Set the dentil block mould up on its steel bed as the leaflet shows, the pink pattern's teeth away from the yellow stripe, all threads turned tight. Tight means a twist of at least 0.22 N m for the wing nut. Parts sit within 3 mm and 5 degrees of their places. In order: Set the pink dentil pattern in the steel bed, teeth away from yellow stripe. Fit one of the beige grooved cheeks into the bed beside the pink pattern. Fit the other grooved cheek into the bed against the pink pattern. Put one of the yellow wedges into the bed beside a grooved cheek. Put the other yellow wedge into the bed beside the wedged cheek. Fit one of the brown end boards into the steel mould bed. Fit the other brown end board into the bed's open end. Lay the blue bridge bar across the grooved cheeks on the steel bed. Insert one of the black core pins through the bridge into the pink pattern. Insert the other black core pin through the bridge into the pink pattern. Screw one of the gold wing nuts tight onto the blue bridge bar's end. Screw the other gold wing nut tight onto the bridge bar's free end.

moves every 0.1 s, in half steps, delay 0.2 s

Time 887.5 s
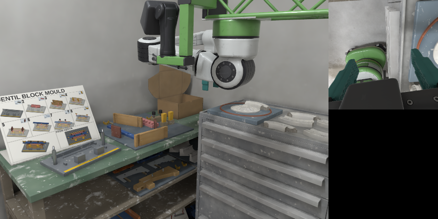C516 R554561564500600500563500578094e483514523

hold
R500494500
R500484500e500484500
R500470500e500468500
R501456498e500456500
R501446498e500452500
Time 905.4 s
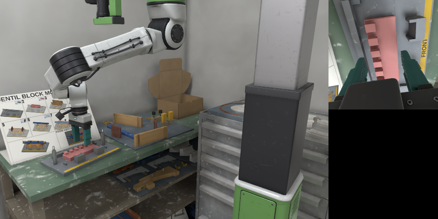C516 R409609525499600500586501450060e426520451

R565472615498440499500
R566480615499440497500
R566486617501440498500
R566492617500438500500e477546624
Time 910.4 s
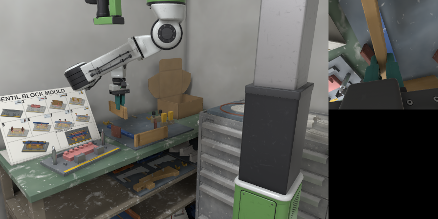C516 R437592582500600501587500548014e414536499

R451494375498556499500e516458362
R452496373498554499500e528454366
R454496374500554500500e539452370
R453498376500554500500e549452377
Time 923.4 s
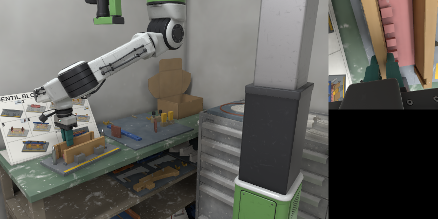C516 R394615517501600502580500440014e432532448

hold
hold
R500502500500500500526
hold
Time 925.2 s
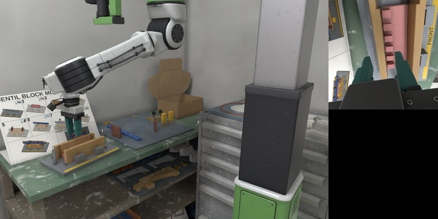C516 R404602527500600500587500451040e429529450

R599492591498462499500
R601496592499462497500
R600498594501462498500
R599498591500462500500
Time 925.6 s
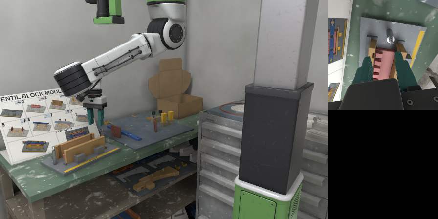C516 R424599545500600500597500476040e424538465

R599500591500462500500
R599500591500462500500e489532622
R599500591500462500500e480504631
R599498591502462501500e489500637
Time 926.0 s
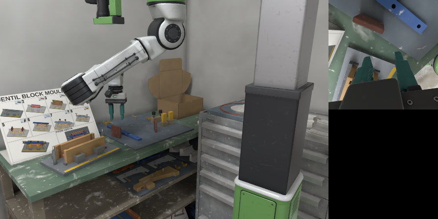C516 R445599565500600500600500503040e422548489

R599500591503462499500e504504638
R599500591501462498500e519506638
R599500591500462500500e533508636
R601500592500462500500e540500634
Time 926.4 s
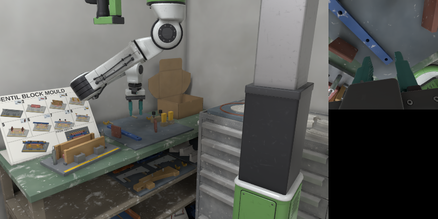C516 R466599584500600500595500530040e422549519

R599500591502462501500e551498626
R593502586503464499500e562506611
R585506578503468499500e566512591
R566512563503474499500e557510568
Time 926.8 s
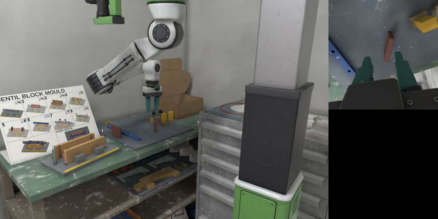C516 R487599603499600499584501555040e433549545

R546516545500482500500
R521512522500490500500
R506504507
hold
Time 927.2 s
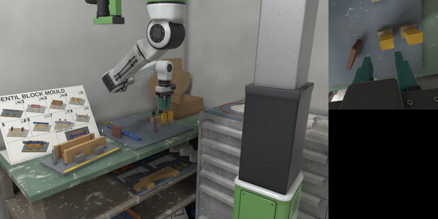C516 R500602614500600499574501568040e442551556

hold
hold
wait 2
R497500501
hold
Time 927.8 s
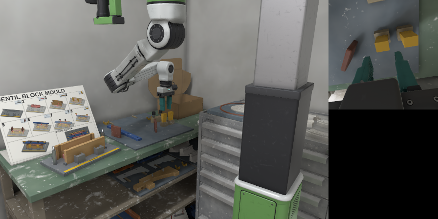C516 R500602615500600500573500568040e442551556

hold
R500498500
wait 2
R494512508
R486526516
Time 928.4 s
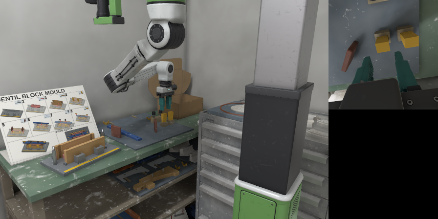C516 R500602615500600500573500568040e442551556

R489536515
R494540508
R499534502
R498524499
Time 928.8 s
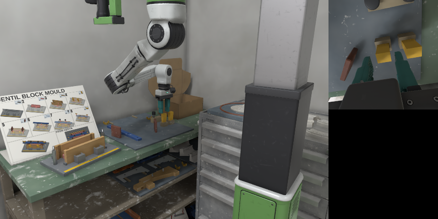C516 R498608617500600500573500568040e443553555

hold
hold
hold
hold
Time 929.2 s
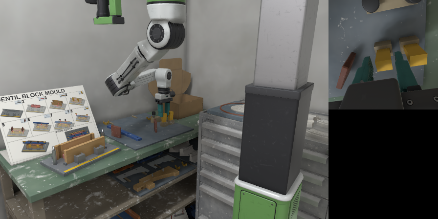C516 R497612617500600500573500568040e444554554

hold
R500500500500500500460
hold
hold
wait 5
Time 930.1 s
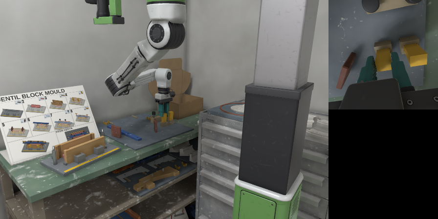C516 R497612617500600500573500568025e444554554

R502488501
R502470501
R500454500e488480508
R498444499e486474511
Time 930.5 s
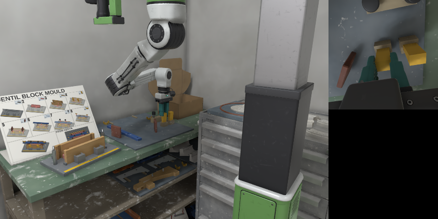C516 R497609618500600500573500568025e444553555

R491438487502500501500e479476502
R476434465502498501500e464476482
R455440440503496503500e437462459
R436456418505496504500e416442438
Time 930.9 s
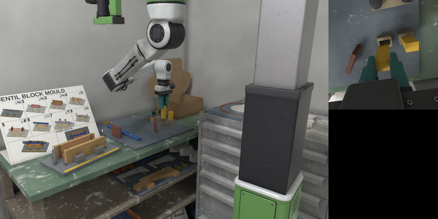C516 R495596614499600501573500569025e439548554

R425472403503496503500e414452413
R421484394501494503500e428474391
R421490392501494503500e443490373
R421496392499494502500e453490365
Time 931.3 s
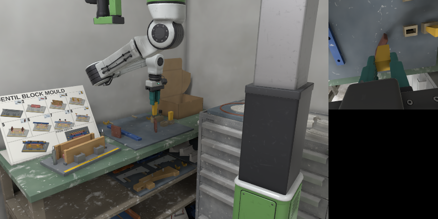C516 R481590596497600504570499571025e422540537

R421498392497494501500e464488356
R421500392e473480350
R421500392500496500500e486470342
R421500394500494500500
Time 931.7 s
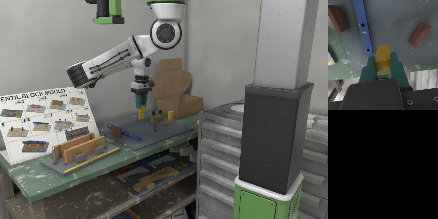C516 R464589573496600504568500574025e414537507

R422500395498494499500
R422500395498494499500
R423500393e542450348
R423500393499496502500e559460353
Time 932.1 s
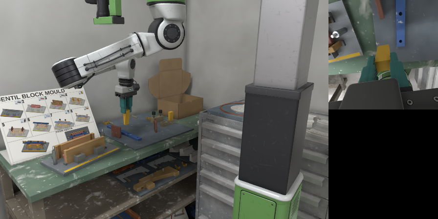C516 R448589551496600504565500576025e417530473

R422502395499494502500e572466366
R422504395500494500500
R435518411498494499500
R455542438
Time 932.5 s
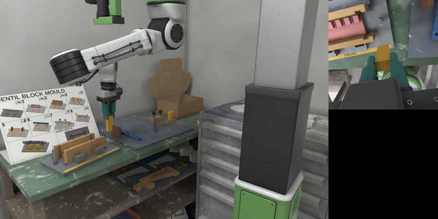C516 R431590529495600504562500578025e431521445

R475554467
R491546487
R498530499
hold
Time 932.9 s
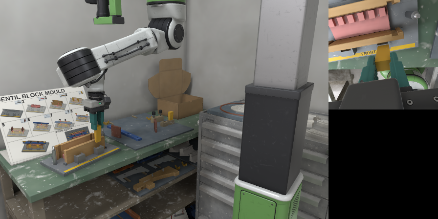C516 R425599520496600503561500579025e438523438

hold
hold
hold
R497504501
R495510502
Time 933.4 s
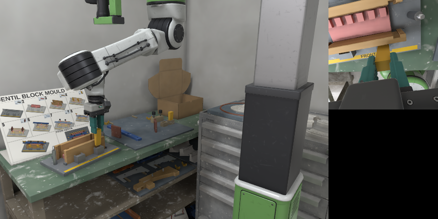C516 R425600520495600503561500579025e438524438

R497512503
R499512502501500503500
R500518500
R500524500
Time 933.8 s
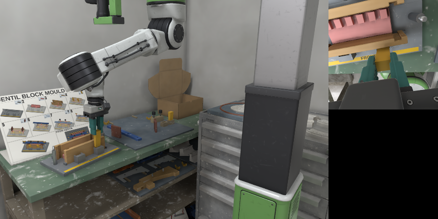C516 R424603521495600503561501579025e438525439

R497528501
R499526502
R499520502
R500512500
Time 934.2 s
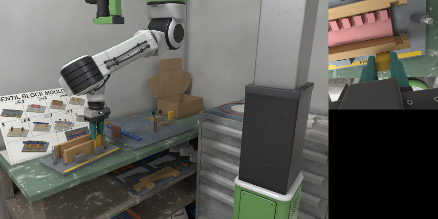C516 R424608521494600504561500579025e439529440

R500506500
hold
hold
R500502500500500500515
hold
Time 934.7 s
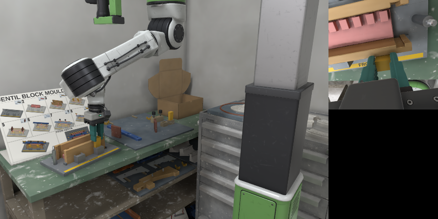C516 R424610521494600504561501579025e439530440

hold
hold
hold
hold
R504484502
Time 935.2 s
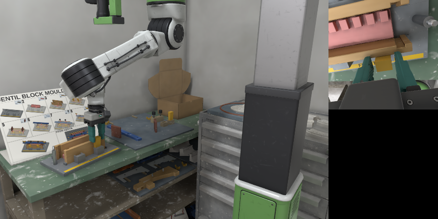C516 R424610521494600503561501579040e439530440

R508456506499500497500e487476501
R526444529e469476521
R554452566497504497500e451506555
R577470592496504494500e438532588
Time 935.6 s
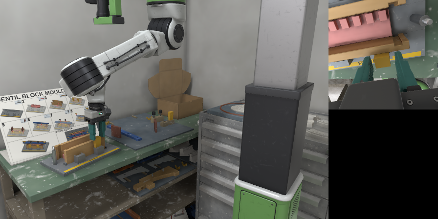C516 R425605522495600503561501580040e436526441

R587484603496504494500
R589492604496504494500
R588496606497506497500
R587498605
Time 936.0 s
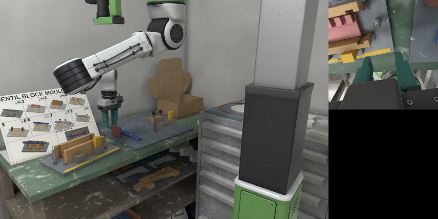C516 R441599541499600501563500578040e424535463

R588500606500504500500e482550652
R588500606500506500500e494542655
R588500606e509538655
R588500606503504499500e511514656
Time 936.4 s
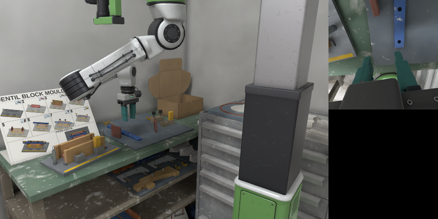C516 R459599563500600500565500576040e419546495

R588500606503506499500e515496656
R587498605502506501500e531496650
R588498606500506500500e549504639
R588500607e560502630
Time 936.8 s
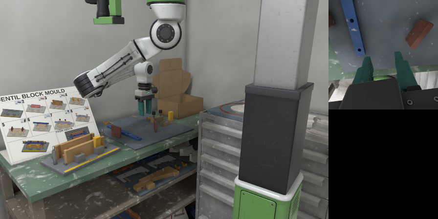C516 R478599585500600500568500573040e424548528

R586500607503504499500e566496622
R585500604503504499500e569490610
R580502600503506499500e572486598
R567508585e566488578
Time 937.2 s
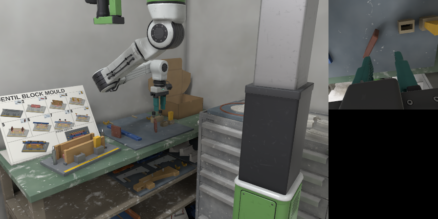C516 R496599607500600499570501571040e438547554

R548516563e550492553
R528514539502502501500e531496529
R510506518
hold
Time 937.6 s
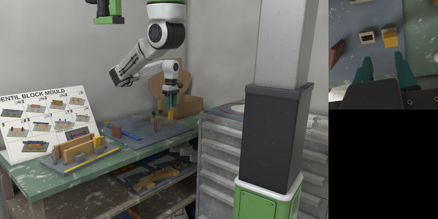C516 R509601622500600499572501570040e449545567

R497500501503500499500
R499500502
hold
R499500502
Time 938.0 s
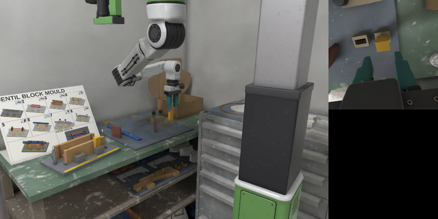C516 R510602624500600500572500569040e449545567

R491512509
R486524516500502500500
R487536514
R494540508
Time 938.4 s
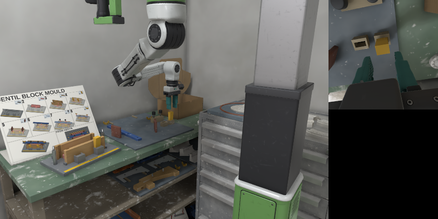C516 R508604626500600500573500569040e450546567

R499534502
R500522500
R500510500
hold
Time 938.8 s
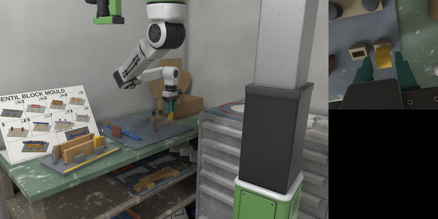C516 R508611627500600500573500568040e451549566

R500500500
hold
hold
R500498500500500500460
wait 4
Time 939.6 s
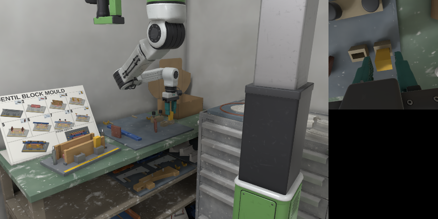C516 R507612627500600500573500568040e451549566

hold
hold
hold
R500490500
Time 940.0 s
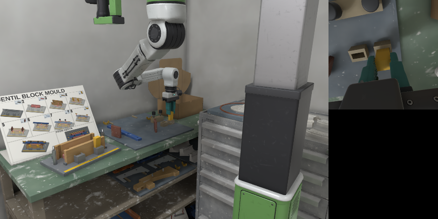C516 R507612627500600500573500568025e451549566

R500470500
R497448497e485476509
R492432488e476470505
R474426466501500503500e460474486
R450430436503498503500e438482457
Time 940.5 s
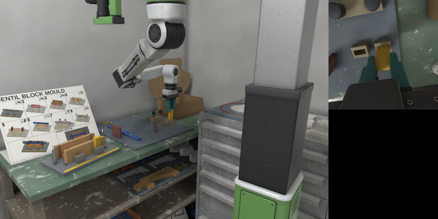C516 R507604626500600500573500568025e448545567

R432444412503496503500e424492431
R424458402503496503500e414476419
R420472396501496503500e414470409
R417482392501496503500e421478392
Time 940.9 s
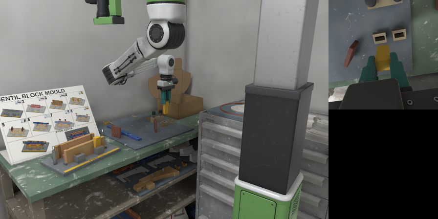C516 R496591613498600503572499570025e433541554

R418490391501496503500e434492378
R417494392499496502500e444492367
R417498392497496501500e454488359
R417500392497494501500e463484349
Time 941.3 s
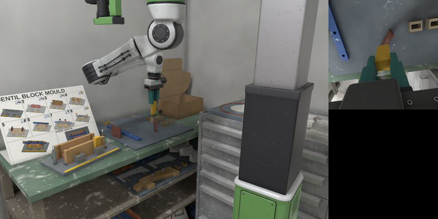C516 R479587590496600505570499572025e418538529

R418500391e475478342
R418500391498496499500e488470332
R419500393500496500500e503462328
R419500393500496500500e521458332
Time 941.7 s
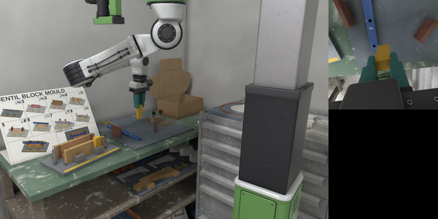C516 R462587568495600505568500574025e413533496

R419500393498496499500e536454337
R417500392498496499500e554454342
R417498392500496500500e572462350
R419498393500494500500e580466367
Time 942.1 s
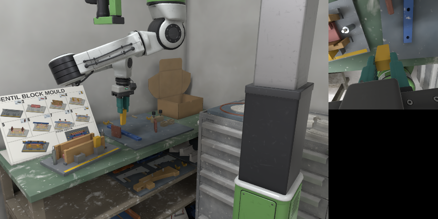C516 R444587546496600504566500576025e420524462

R419500393e581462388
R419502393499496502500e578456404
R419504393499496502500
R420508396499496502500
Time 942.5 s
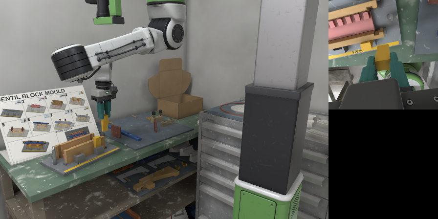C516 R427587523496600504563499578025e437516437

R433526411500496500500
R454550437
R475560467
R490552489
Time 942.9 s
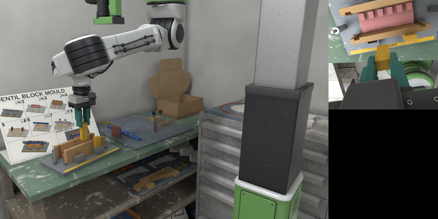C516 R412591503495600504561499579025e449515427

R498532499
R500514500
hold
hold
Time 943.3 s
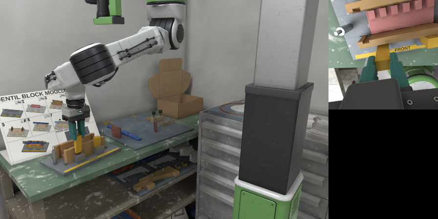C516 R410600500495600504561500579025e450519428

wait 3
R501498503
hold
R502500501
hold
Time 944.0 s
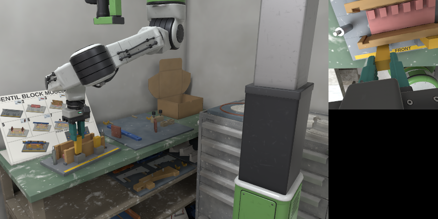C516 R410601501495600504561500579025e450519428

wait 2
R497502501
R494506504
R497510503
R499512502
R500518500
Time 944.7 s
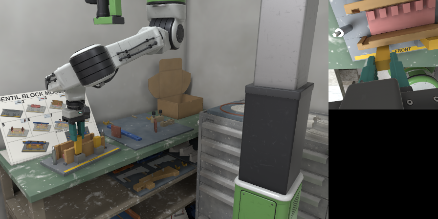C516 R409602501495600504561500579025e449520428

R497526501e496508505
R499530502
R499526502
R500520500
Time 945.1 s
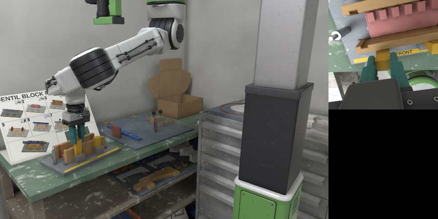C516 R409606501495600504561500579025e448522429

R500512500
R500506500
hold
hold
